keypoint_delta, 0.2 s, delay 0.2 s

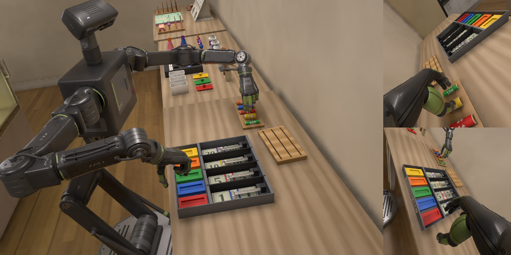R -135 665 780, 1 100 -1, 73 0 68, 59, tips 15 10 124, 24 84 125, 7 84 126, -10 40 66, -21 39 59. L 157 763 1342, -1 100 -1, -9 1 100, 37, tips 15 -21 124, 24 -73 125, 6 -73 125, -10 -40 66, -21 -39 60. Base. Camera 847, -7 53 84, 99 12 0

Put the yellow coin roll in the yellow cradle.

R500500500503500503496500497t500500500i500500500m500500500r500500500l500500500 L518502518501499498500500507t500500500i500501500m500500500r500501500l500501500 B500500500
